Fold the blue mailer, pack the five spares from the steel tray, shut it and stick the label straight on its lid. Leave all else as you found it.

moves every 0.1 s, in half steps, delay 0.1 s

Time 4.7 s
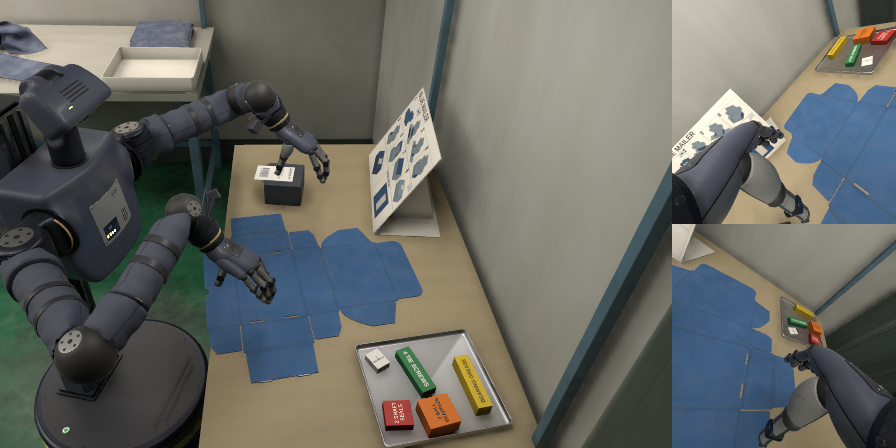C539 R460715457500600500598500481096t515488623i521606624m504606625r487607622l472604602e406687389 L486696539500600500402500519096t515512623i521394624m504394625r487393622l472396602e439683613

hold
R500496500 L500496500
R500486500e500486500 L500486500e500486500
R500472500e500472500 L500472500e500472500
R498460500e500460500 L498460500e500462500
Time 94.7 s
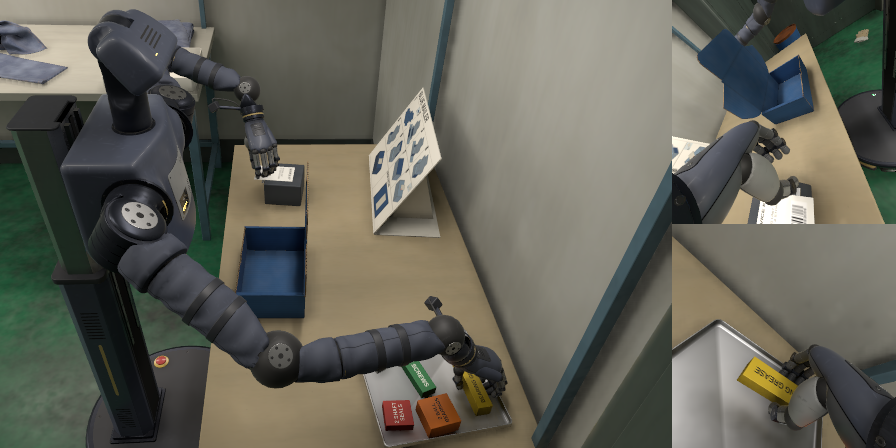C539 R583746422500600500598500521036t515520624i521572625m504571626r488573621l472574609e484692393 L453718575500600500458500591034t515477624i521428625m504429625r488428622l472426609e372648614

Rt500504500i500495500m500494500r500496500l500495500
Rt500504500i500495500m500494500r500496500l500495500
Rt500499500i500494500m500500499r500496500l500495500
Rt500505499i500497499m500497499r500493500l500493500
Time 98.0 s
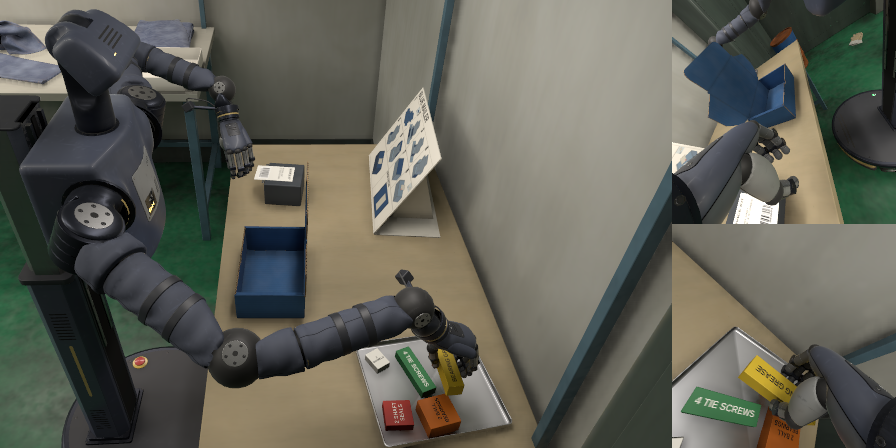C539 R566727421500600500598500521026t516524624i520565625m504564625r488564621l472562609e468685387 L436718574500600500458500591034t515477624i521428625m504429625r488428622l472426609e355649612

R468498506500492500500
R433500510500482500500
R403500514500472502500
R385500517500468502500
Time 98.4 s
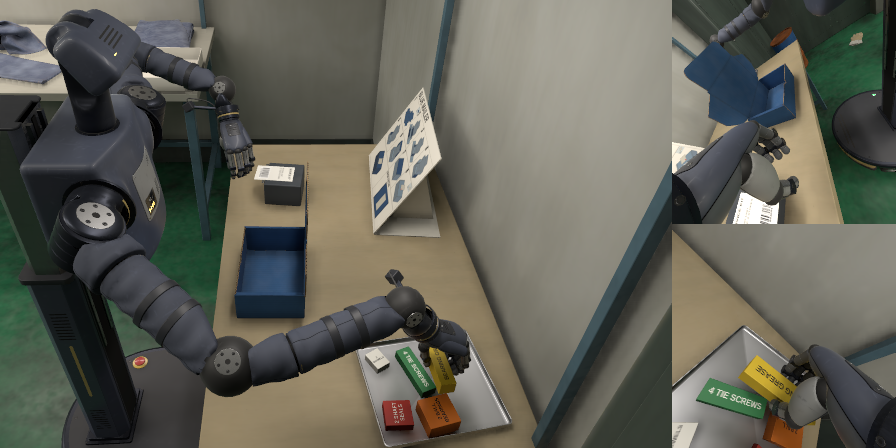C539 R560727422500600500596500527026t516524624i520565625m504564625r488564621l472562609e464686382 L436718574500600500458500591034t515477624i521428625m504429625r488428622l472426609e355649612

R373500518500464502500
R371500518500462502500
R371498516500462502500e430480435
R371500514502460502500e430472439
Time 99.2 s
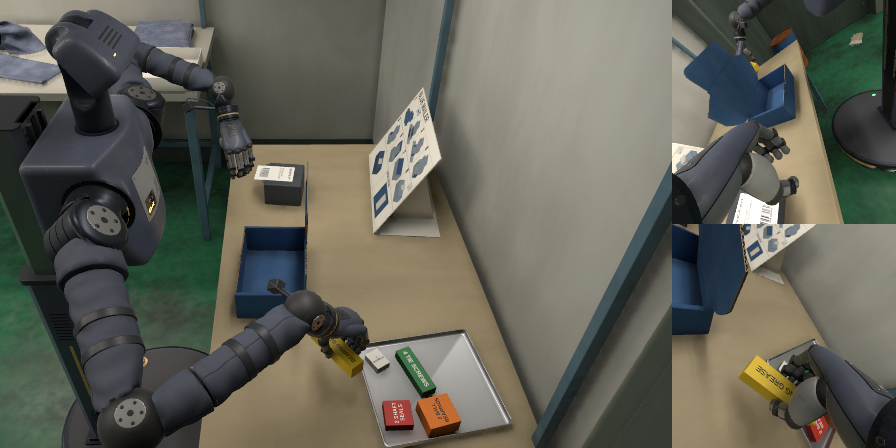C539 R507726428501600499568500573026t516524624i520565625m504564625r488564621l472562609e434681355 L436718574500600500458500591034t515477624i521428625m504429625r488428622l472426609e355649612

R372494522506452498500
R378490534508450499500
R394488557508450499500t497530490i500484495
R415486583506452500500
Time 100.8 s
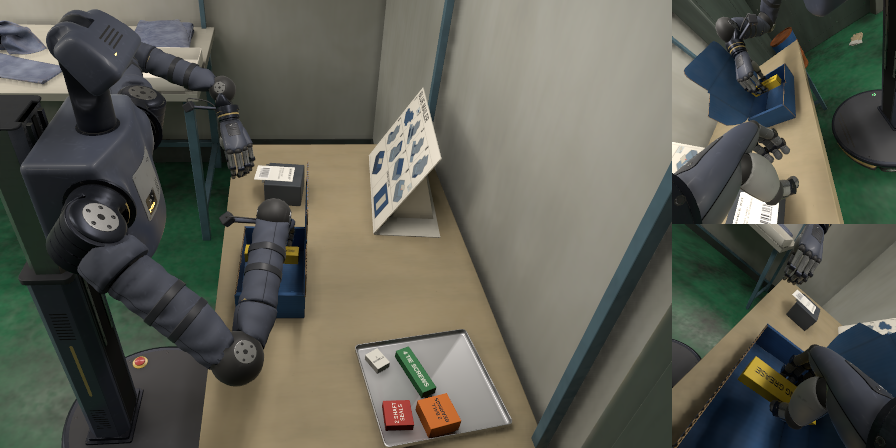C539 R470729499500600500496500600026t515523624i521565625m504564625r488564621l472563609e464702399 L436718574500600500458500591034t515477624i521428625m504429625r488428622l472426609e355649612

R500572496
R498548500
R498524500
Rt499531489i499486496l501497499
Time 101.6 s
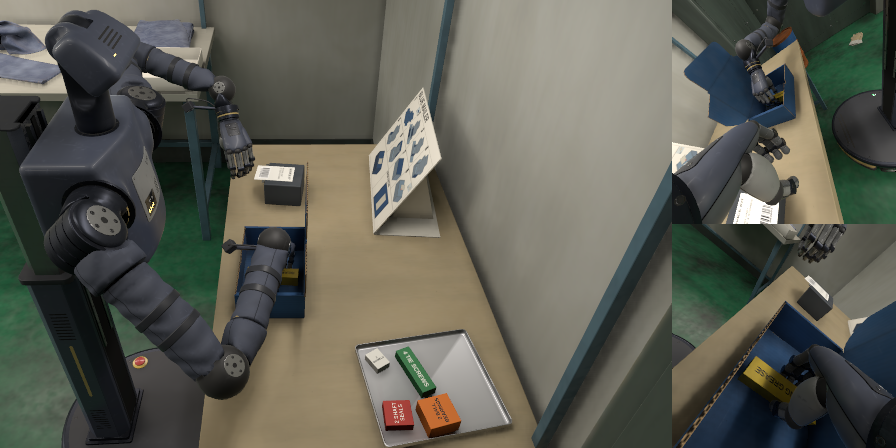C539 R470746499500600501496499600026t515523624i521565625m504564625r488564621l472562609e458709398 L436718574500600500458500591034t515477624i521428625m504429625r488428622l472426609e355649612

Rt499516496i500493498m500496498r500498499l500499500
Rt500499500i500499500m500499500r500499500l500500501
Rt500499500i500502500m500501500r500502500l500502500
Rt500498500i500503500m500503500r500503500l500503500
Rt500498500i500504500m500504500r500504500l500504499
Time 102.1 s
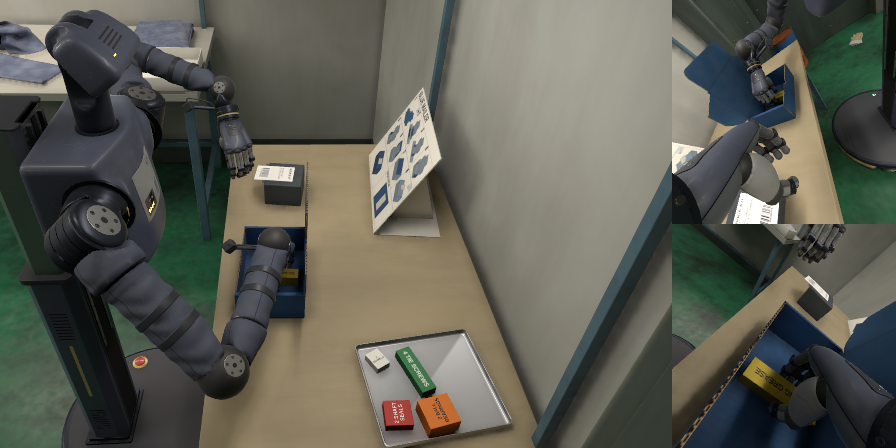C539 R470746499500600501496499600030t515520625i521566626m504566626r488565622l472564610e459709398 L436718574500600500458500591034t515477624i521428625m504429625r488428622l472426609e355649612

Rt500494500i500507500m500509500r500509500l500512500
Rt500488500i500515500m500515500r500512500l499518501
Rt500483500i500521500m500520500r500518501l499520500
Rt500480500i500523500m500522500r500524500l500519497
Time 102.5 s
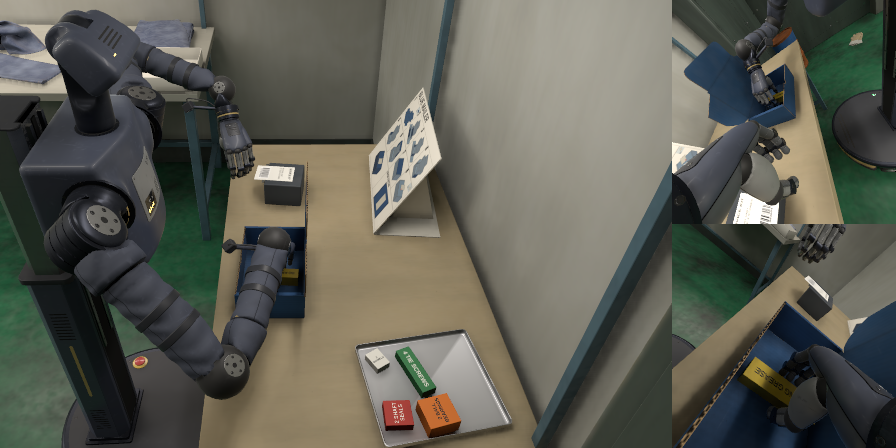C539 R470746499500600501496499600052t515512625i521579626m504579626r487577622l472580610e459709398 L436718574500600500458500591034t515477624i521428625m504429625r488428622l472426609e355649612

Rm500516499r500517500l501512496
Rt500494499r500511499l501509496
hold
R500488500m500501500
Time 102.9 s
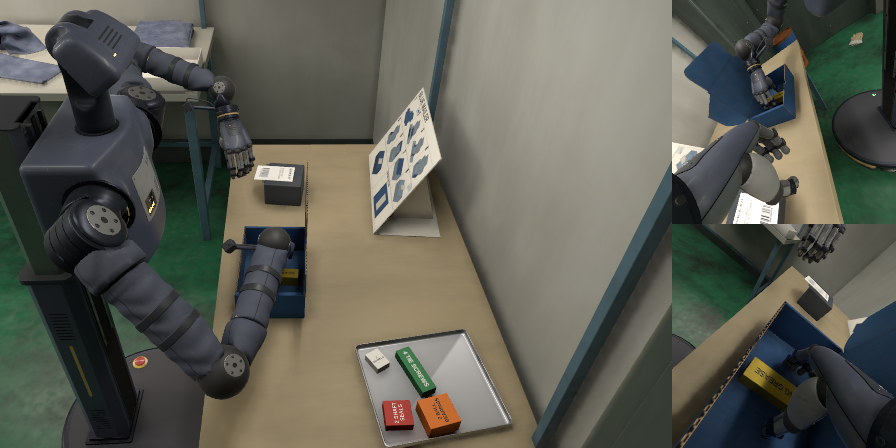C539 R470746499500600501496499600087t515496624i521598626m504598625r487598622l472597606e459709398 L436718574500600500458500591034t515477624i521428625m504429625r488428622l472426609e355649612

R500468500
R500436500
R500406500
R499400480
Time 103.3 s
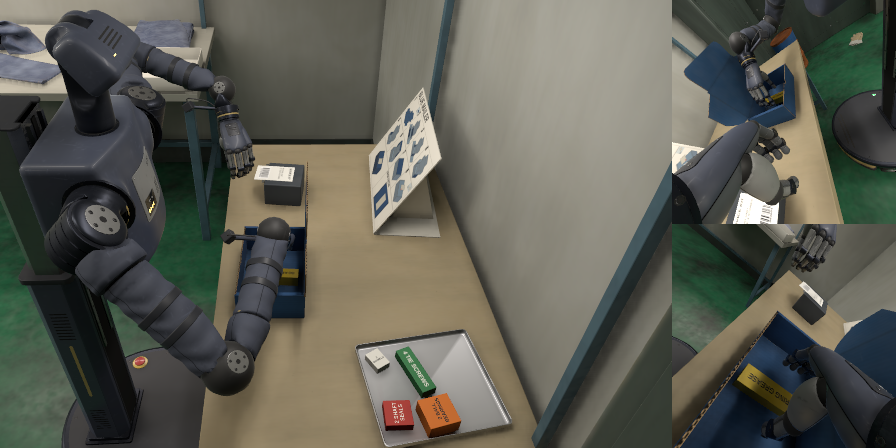C539 R470736499500600501496499600087t515496624i521598626m504599625r487599622l472599605e461706398 L436718574500600500458500591034t515477624i521428625m504429625r488428622l472426609e355649612

R496418444500504500500
R492450409502508500500
R489478385504512500500
R490496373506514500500
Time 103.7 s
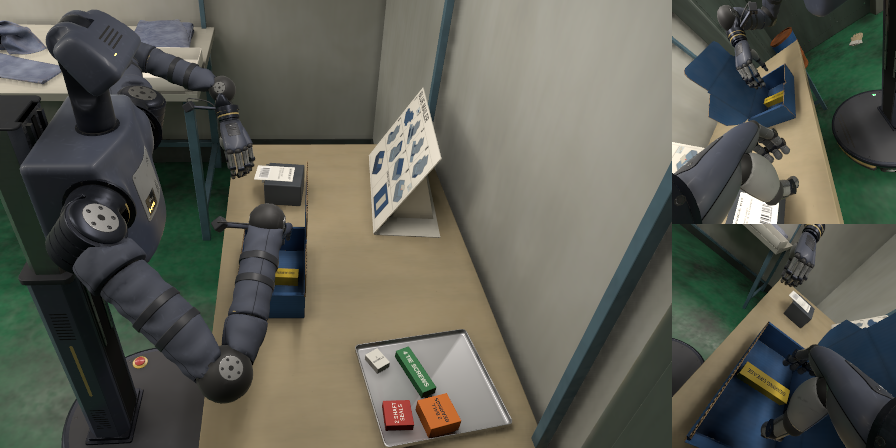C539 R469721486501600502500498600087t515496624i521598626m504599625r487599622l472599605e462698389 L436718574500600500458500591034t515477624i521428625m504429625r488428622l472426609e355649612

R492502371504514500500
R498504372504516502500
R502504374504518502500
R510506374502520500500
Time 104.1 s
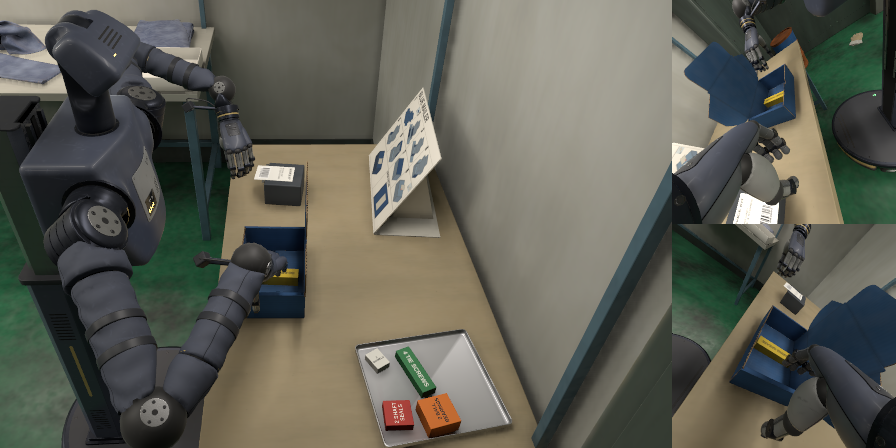C539 R468721458501600506512494599087t515496624i521598626m504599625r487599622l472599605e441689362 L436718574500600500458500591034t515477624i521428625m504429625r488428622l472426609e355649612

R520508375502524500500
R543510385500530500500
R568514402498538500500
R593516424498542502500
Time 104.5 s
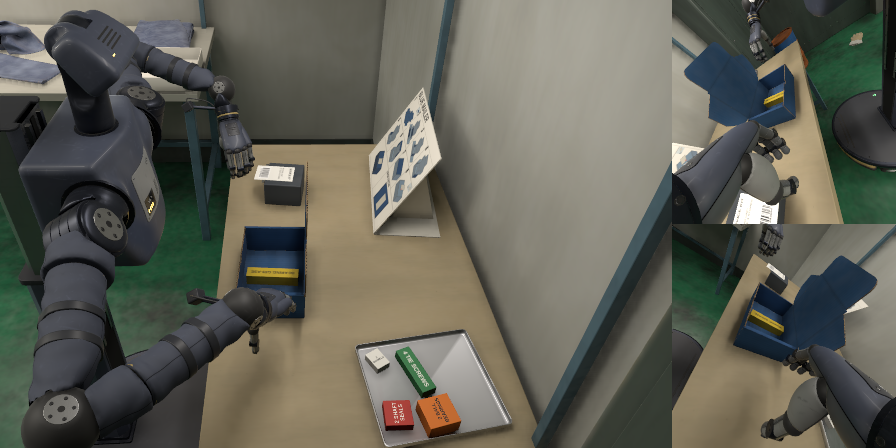C539 R475723433503600507531492595087t515496624i521598626m504599625r487599622l472599605e419668347 L436718574500600500458500591034t515477624i521428625m504429625r488428622l472426609e355649612

R610514445496542502500
R621512464496542502500e549546519
R626508476496540502500
R626506478496538502500
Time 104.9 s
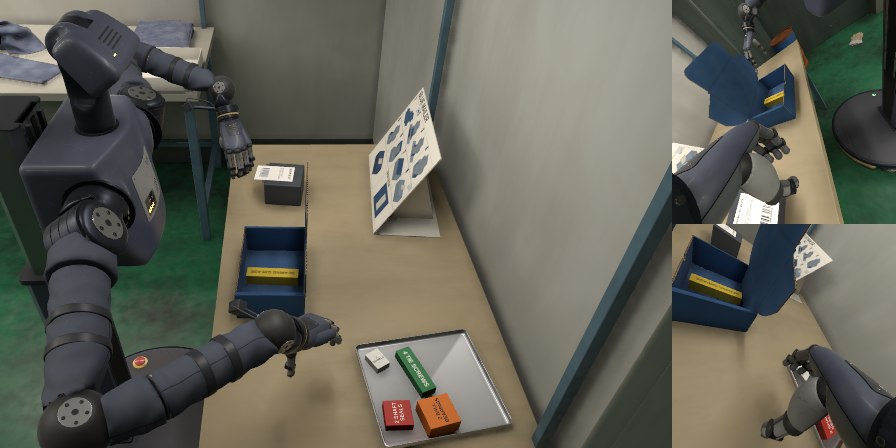C539 R498726422503600505559495581087t515496624i521598626m504599625r487599622l472599605e422671348 L436718574500600500458500591034t515477624i521428625m504429625r488428622l472426609e355649612

R626506478496538502500
R626504476496538502500
R624502472496538502500
R622500466496536500500
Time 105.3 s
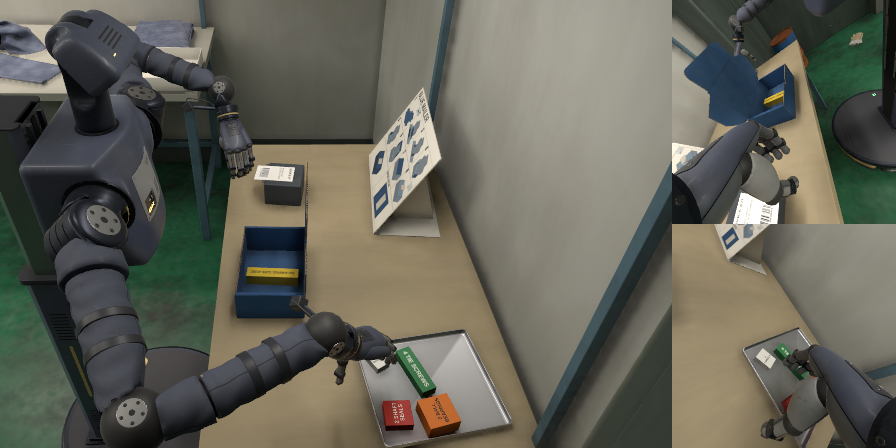C539 R525727416501600502579498561087t515496624i521598626m504599625r487599622l472599605e437682357 L436718574500600500458500591034t515477624i521428625m504429625r488428622l472426609e355649612

R621500462498534500500
R619502459498534500500
R617506457498534500500
R594522464498528500500
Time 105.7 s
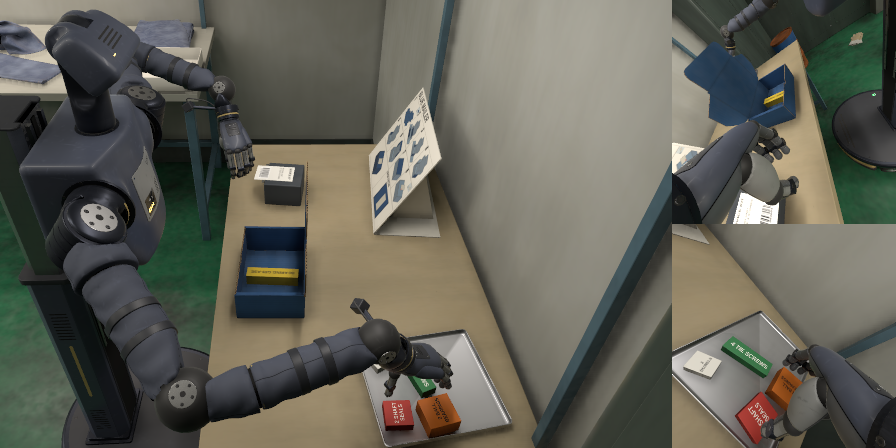C539 R550727407500600501592500540087t515496624i521598626m504599625r487599622l472599605e452686369 L436718574500600500458500591034t515477624i521428625m504429625r488428622l472426609e355649612

R557546480498516498500
R526548494498508498500
R508526499
R502506502498500498500
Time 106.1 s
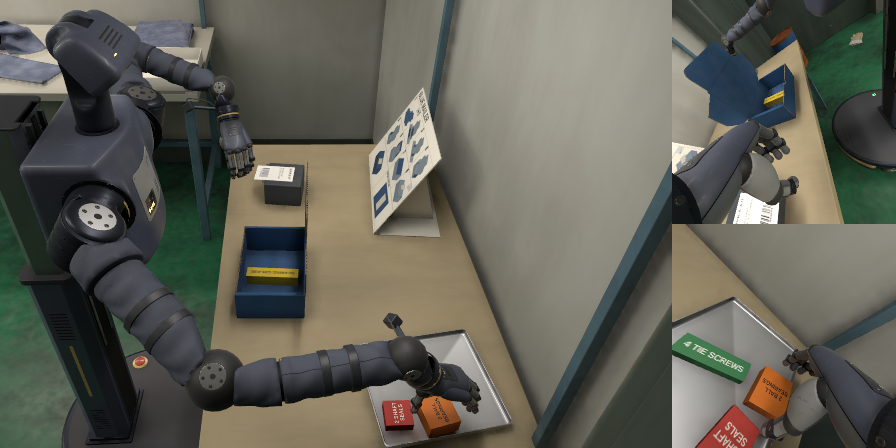C539 R561735403500600501596500529087t515496624i521598626m504599625r487599622l472599605e461688379 L436718574500600500458500591034t515477624i521428625m504429625r488428622l472426609e355649612

R500500502e500494496
hold
hold
hold
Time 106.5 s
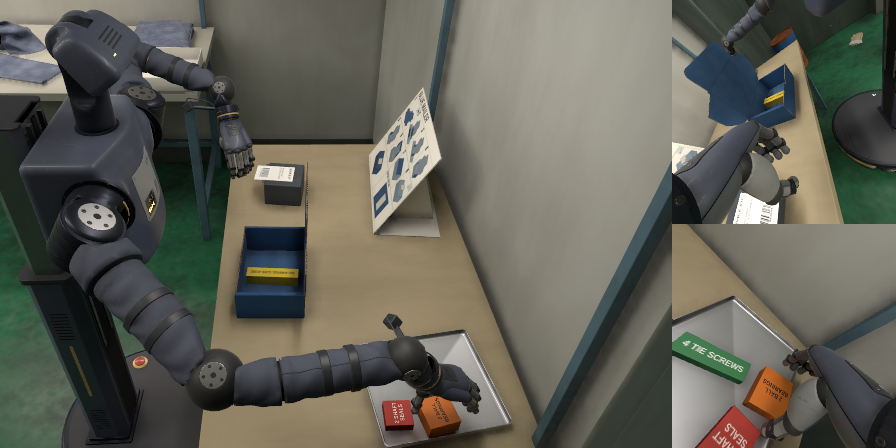C539 R561736403501600500596499529087t515496624i521598626m504599625r487599622l472599605e461687378 L436718574500600500458500591034t515477624i521428625m504429625r488428622l472426609e355649612

R502516496t500507500i500496499m500495500r500495500l500484504
R506530492
R504534494t500507500i500496499m500495500r500495500l500488503
R502528498t500507500i500494500m500495500r500495500l500493501
